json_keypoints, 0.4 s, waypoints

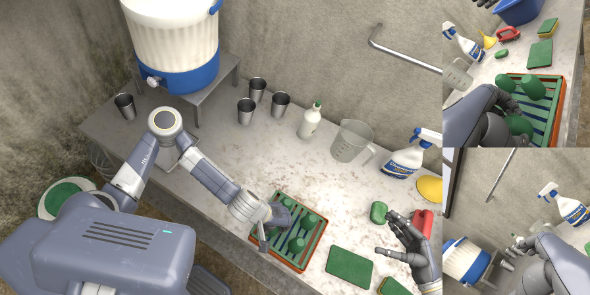R 488 -378 274, -1 100 0, 100 1 0, 96, tips 15 -9 124, 21 102 125, 4 102 125, -12 103 121, -28 100 104. L 388 -138 102, -6 -3 -100, -72 69 3, 33, tips 15 -22 125, 21 -66 125, 3 -72 126, -13 -66 122, -28 -65 109. Base. Camera 81 -129 1009, 44 28 -85, 56 -83 1
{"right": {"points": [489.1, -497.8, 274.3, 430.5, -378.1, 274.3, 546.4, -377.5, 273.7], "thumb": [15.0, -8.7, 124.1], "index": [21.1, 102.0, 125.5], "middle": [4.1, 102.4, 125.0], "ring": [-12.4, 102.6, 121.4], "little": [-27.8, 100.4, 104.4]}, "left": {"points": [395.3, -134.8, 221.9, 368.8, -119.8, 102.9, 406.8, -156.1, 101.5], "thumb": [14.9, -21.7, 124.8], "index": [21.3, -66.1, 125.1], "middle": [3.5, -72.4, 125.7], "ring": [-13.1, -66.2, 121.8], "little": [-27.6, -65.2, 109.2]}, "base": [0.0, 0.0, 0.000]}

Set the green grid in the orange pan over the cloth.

{"right": {"points": [488.9, -497.9, 274.3, 430.4, -378.2, 274.4, 546.1, -377.5, 273.8], "middle": [4.0, 102.8, 125.0], "ring": [-12.5, 102.6, 121.4], "little": [-28.2, 102.2, 104.1]}, "left": {"points": [398.5, -138.7, 213.0, 379.0, -131.9, 93.4, 405.9, -157.6, 93.3], "thumb": [12.9, -36.3, 121.8], "index": [20.8, -62.6, 124.4], "middle": [3.9, -63.6, 123.2], "ring": [-12.2, -62.3, 120.8], "little": [-27.5, -65.0, 109.1]}, "base": [-0.2, -0.1, 0.000]}
